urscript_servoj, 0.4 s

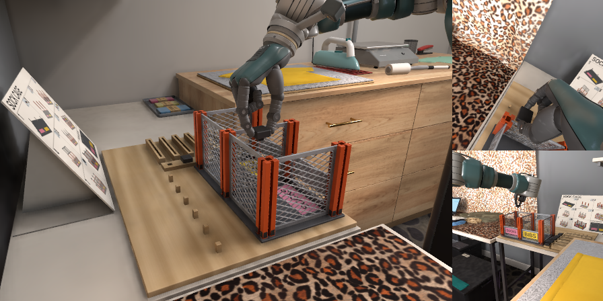R joints 75 30 -73 84 49 -69 65, 684 -43 221, 2 20 -98, 99 -12 0, 10, tips 15 30 124, 15 66 125, 6 45 63, -10 43 55, -22 42 51. Torso joints 668. Base. Camera 1011 380 401, -48 -79 -39, -85 52 -1
servoj([1.3092, 0.5218, -1.2809, 1.4618, 0.8552, -1.2093, 1.1359])
rq_move(227)
set_thumb([0.015, 0.030, 0.124])
set_index([0.015, 0.066, 0.125])
set_middle([0.006, 0.045, 0.063])
set_ring([-0.010, 0.043, 0.055])
set_little([-0.022, 0.042, 0.051])
set_torso([0.668])
set_base([0.000, 0.000, 0.0000])

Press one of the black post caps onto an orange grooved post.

servoj([1.2794, 0.4694, -1.2938, 1.4416, 0.8048, -1.2007, 1.1771])
rq_move(255)
set_thumb([0.019, 0.062, 0.110])
set_index([0.021, 0.035, 0.111])
set_ring([-0.010, 0.044, 0.055])
set_little([-0.021, 0.041, 0.051])
set_base([0.000, 0.000, -0.0001])
